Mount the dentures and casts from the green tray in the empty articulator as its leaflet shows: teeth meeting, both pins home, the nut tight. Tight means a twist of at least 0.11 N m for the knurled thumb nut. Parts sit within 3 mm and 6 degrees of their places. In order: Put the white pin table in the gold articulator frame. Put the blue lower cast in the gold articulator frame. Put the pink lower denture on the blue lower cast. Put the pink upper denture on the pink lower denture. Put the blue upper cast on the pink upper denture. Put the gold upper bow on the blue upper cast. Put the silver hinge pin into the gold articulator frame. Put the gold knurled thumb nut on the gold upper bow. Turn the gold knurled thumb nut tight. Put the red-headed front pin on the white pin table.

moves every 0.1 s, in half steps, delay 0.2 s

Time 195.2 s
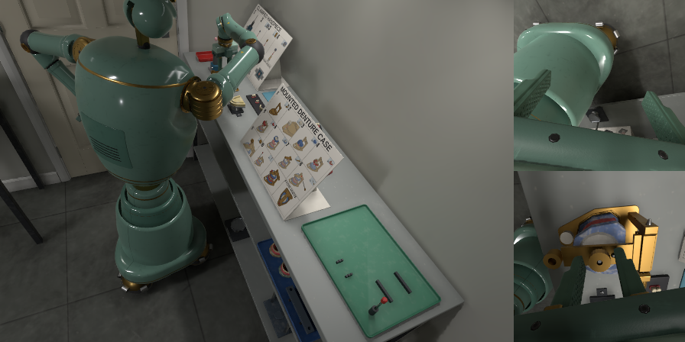C546 R484696605500600501574499567035e511637538 L349775540519596480523515596110e298662559

R500498500498386500500
R500498500498386500500
R500500498498388502500
R500500498498388502500
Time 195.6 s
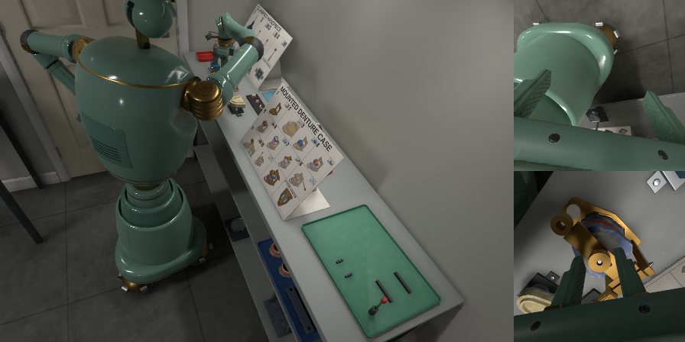C546 R484696605501600500499500600035e510635538 L349775540519596480523515596110e298662559

R502498500500390500500
R500498500500402500500
R500500498498418500465
R500500500498452500500
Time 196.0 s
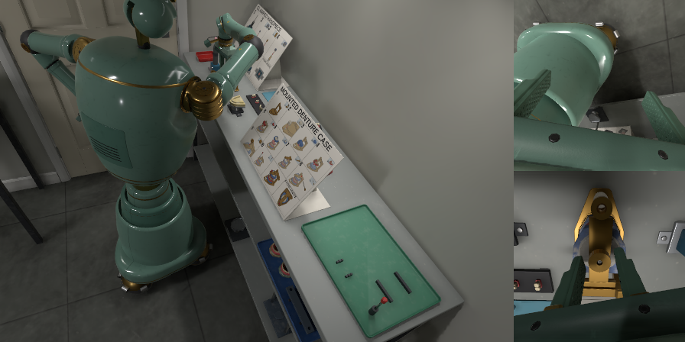C546 R484695605500600501428499570035e510634538 L349775540519596480523515596110e298662559

hold
hold
R500500498500506500500
R500500498502532500500
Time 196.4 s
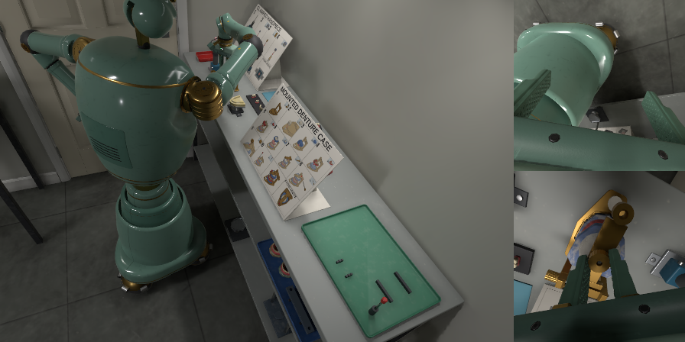C546 R484696605500600500415500553024e509634538 L349775540519596480523515596110e298662559

R500502498502564500500
R500504498502590500500e506514501
R500506498500604500500
R500506498502612500500
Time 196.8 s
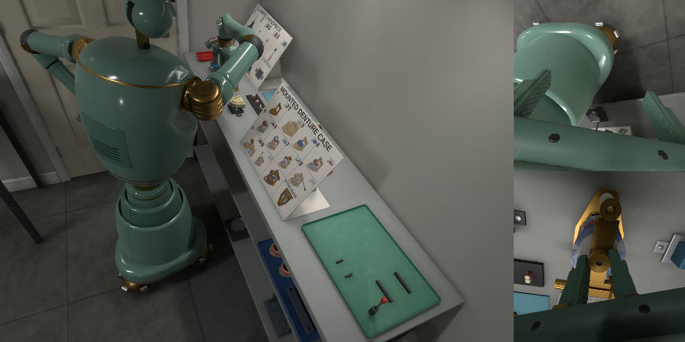C546 R484696605500600501444499583024e510635538 L349775540519596480523515596110e298662559

R500506498502614500500
R500506498502614500500
R500506498500614500500
R500506498500612500500
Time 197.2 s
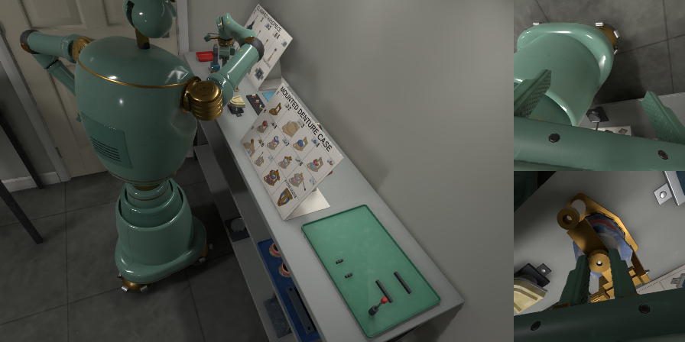C546 R484696605500600501523499597024e511636538 L349775540519596480523515596110e298662559

R500506498502614500500
R500506498502614500500
R500506498500612500500
R500506498500614500500
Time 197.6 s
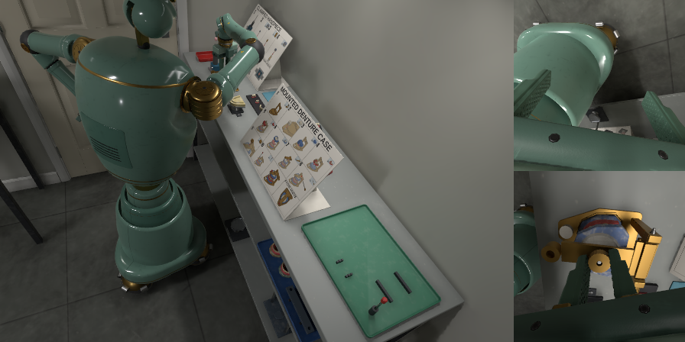C546 R484696605500600501588500548024e511638538 L349775540519596480523515596110e298662559

R500506498500614498500e502520502
R500506498500614498500
R500506500500612500500
R498506500502612500500
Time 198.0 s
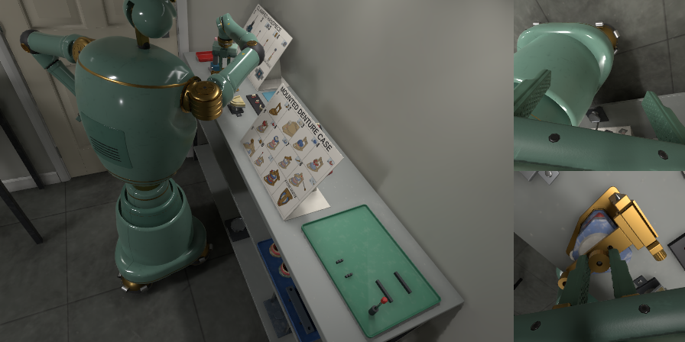C546 R485696605500600501595500468024e512641538 L349775540519596480523515596110e298662559

R498506500502614500500
R498506500500614500500
R498506500500612500500
R498506500502612500500
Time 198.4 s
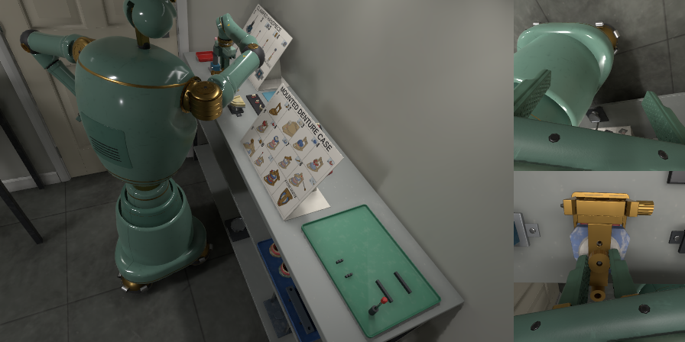C546 R485696605500600501540501408024e512643538 L349775540519596480523515596110e298662559

R498506500502612500500
R498504500502614500500
R498504500502614500500
R498504500502614502500
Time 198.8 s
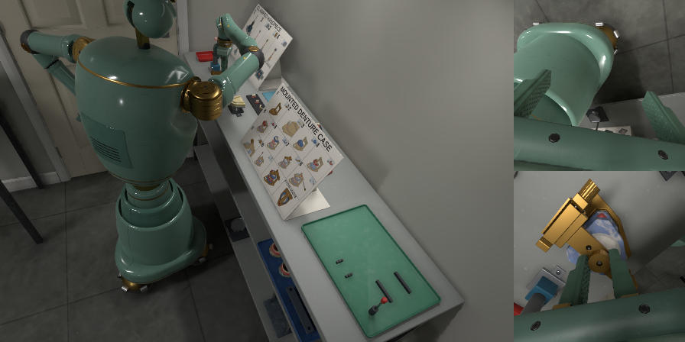C546 R485696605501600501459501409024e512646539 L349775540519596480523515596110e298662559

R498504500502612502500
R498504500502600500500
R498504500502582500500
R498504500500548502500
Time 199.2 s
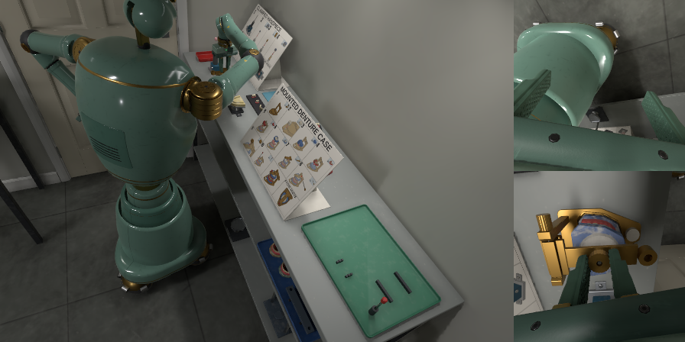C546 R485696605500600501406501465024e512649539 L349775540519596480523515596110e298662559

R498504500500516502500
hold
R498504500500500500500
R498502500500500500511
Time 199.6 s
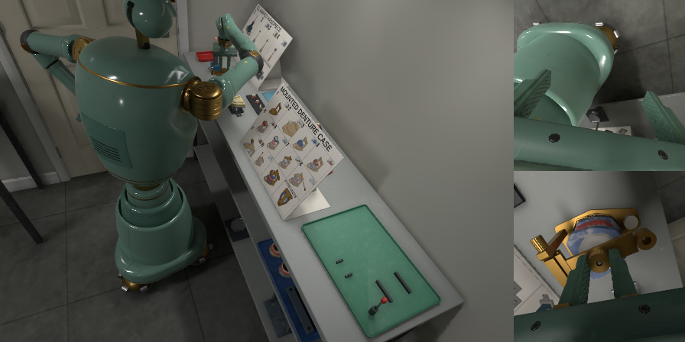C546 R485696605500600500401500486024e512650539 L349775540519596480523515596110e298662559

R498498500e500508498
R498494500500494500500
R500492500500468500500
R500496498500436500500
R500500498500410500500
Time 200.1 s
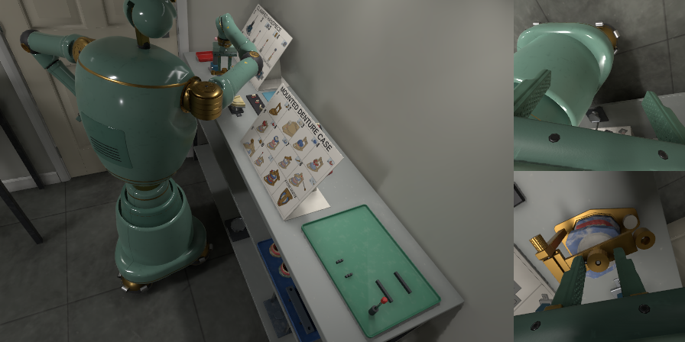C546 R484696605500600500401500485035e511650539 L349775540519596480523515596110e298662559

R500500498498396500500
R500500500498390500500
R500498500500388500500
R500498498500386500500
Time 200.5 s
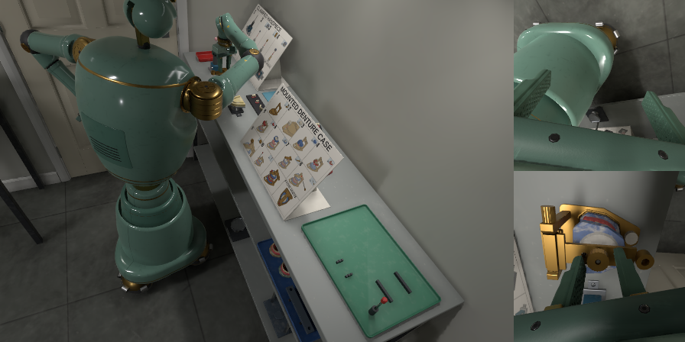C546 R484696605500600500435500424035e512646539 L349775540519596480523515596110e298662559

R500498498498386500500
R500500500498388500500
R500500500498388500500
R500498498500386500500
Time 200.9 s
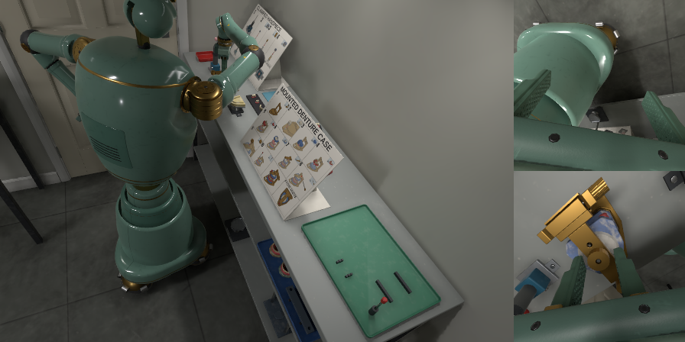C546 R484695605500600500513500401035e512643539 L349775540519596480523515596110e298662559

R500500498500388500500
R502500498498388500500
R502500500498388500500
R500498498498386500500e500496500
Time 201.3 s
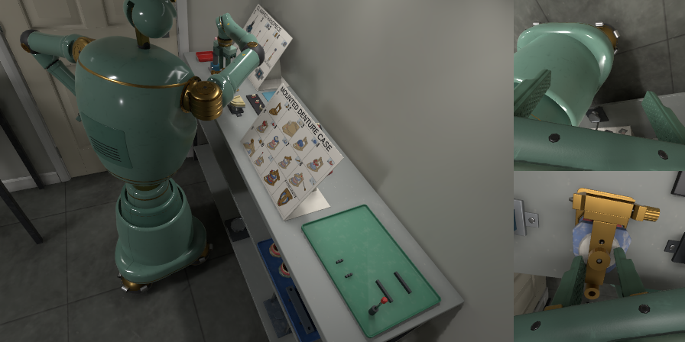C546 R484696605500600501582500443035e511640538 L349775540519596480523515596110e298662559

R498498498500388502500
R500500498500388502500
R502498500500388500500
R500498500498388500500
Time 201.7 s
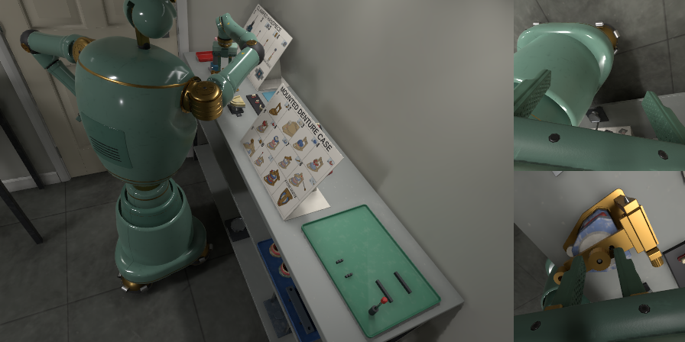C546 R484696605500600501597500523035e512639538 L349775540519596480523515596110e298662559

R500500500498388500500
R500500500498388500500
R500500498498386500500
R500498498500386500500
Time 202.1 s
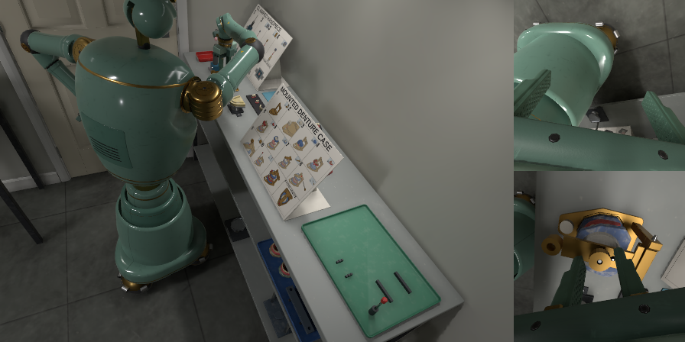C546 R484696605500600500558500582035e511637538 L349775540519596480523515596110e298662559

R500498498500386502500
R500498500498388502500
R500500500498390500500
R500500500498400500500
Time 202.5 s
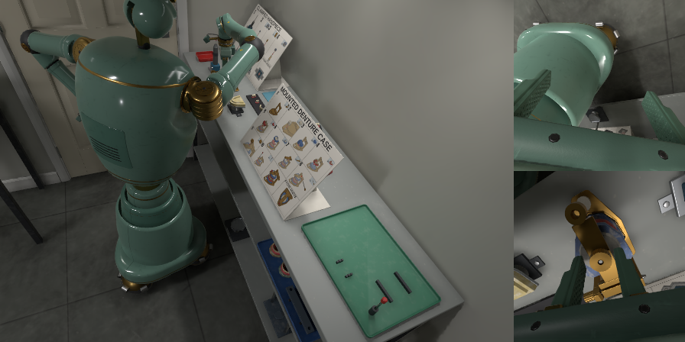C546 R485695605500600501468499595035e510635538 L349775540519596480523515596110e298662559

R500500498498420500465
R500498498500454500500
hold
R500498500500498500500
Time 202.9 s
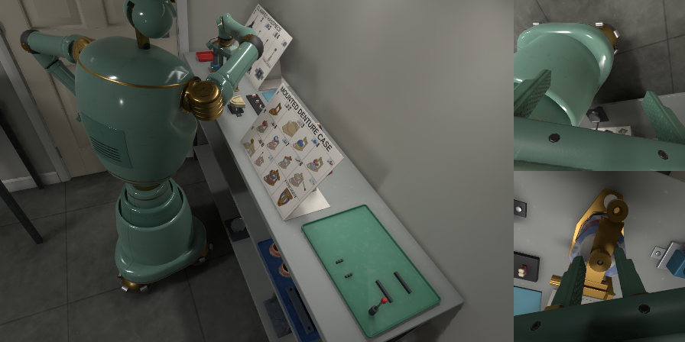C546 R484696605500600500416500555024e510634538 L349775540519596480523515596110e298662559

R500500500500506500500
R500500498500532500500
R500502498502564500500
R500504498502590500500
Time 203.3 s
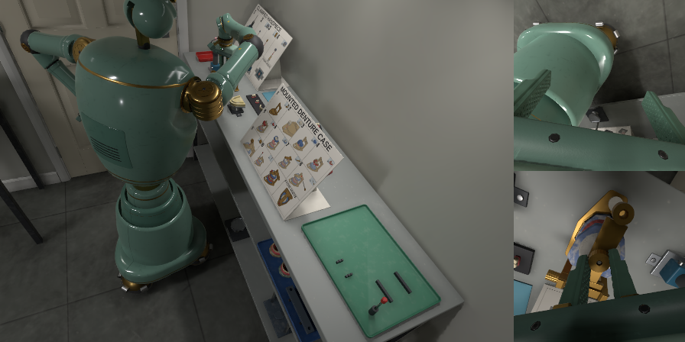C546 R484696605500600500417500556023e510634538 L349775540519596480523515596110e298662559

R500506498502604500500
R500506498500612500500e504518501
R500506498500614500500
R500506498502614500500
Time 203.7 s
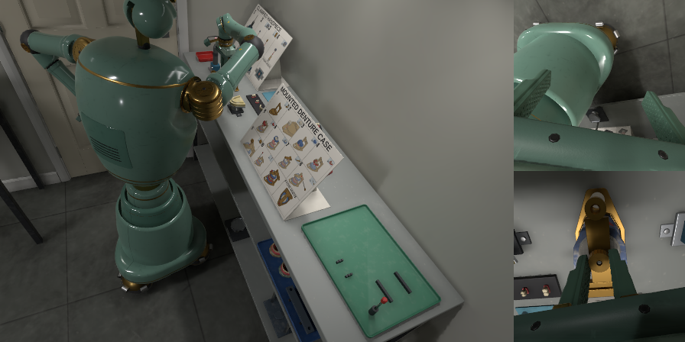C546 R484696605500600501470499595023e510635538 L349775540519596480523515596110e298662559

R500506498502614500500
R500506498502612500500
R500506498500612500500
R500506498500614500500
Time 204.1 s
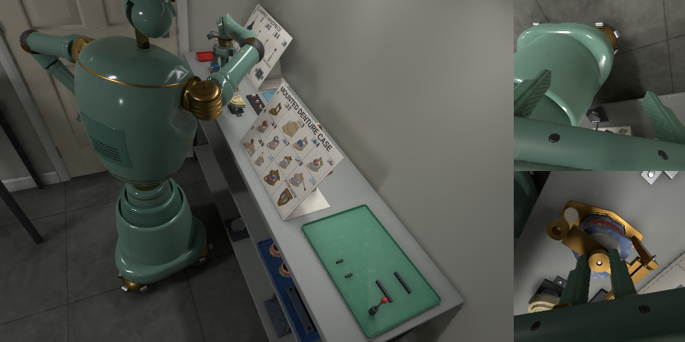C546 R485696605500600501551499586023e511637538 L349775540519596480523515596110e298662559

R500506498500614500500
R498506498502614498500
R498506498500614498500
R500506500500612500500
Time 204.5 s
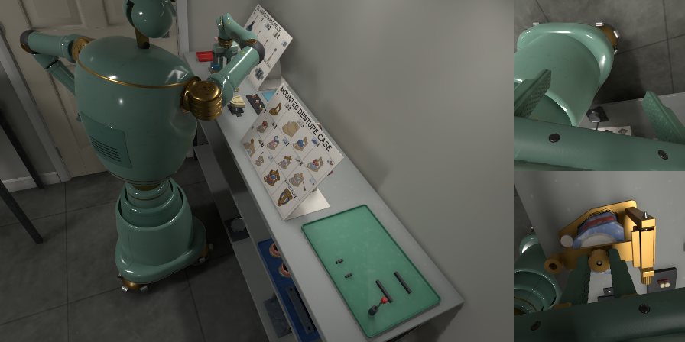C546 R485696605500600501598500520023e512639538 L349775540519596480523515596110e298662559

R500506500500614500500
R498506498502614500500
R498506498502614500500
R498506500500614500500e500520502
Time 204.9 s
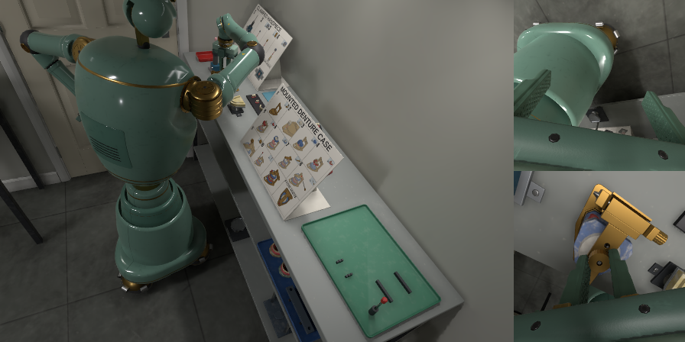C546 R485696605500600501581500441023e512641538 L349775540519596480523515596110e298662559

R498506500500612500500
R498506500500612500500
R498504500502614500500
R498504500502614500500
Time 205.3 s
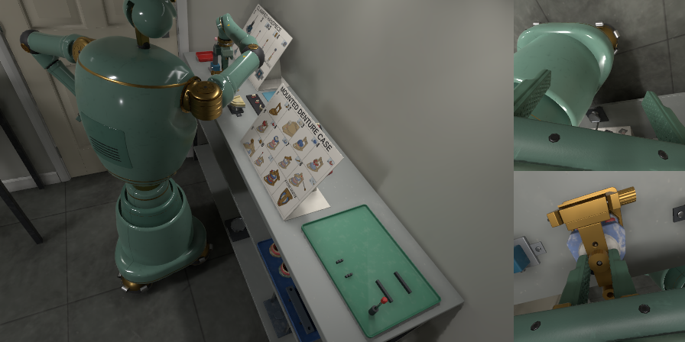C546 R485696605500600501511501401023e512644538 L349775540519596480523515596110e298662559

R498504500502612502500
R498504500502614502500
R498504500502612500500e500526502
R498504500502598500500
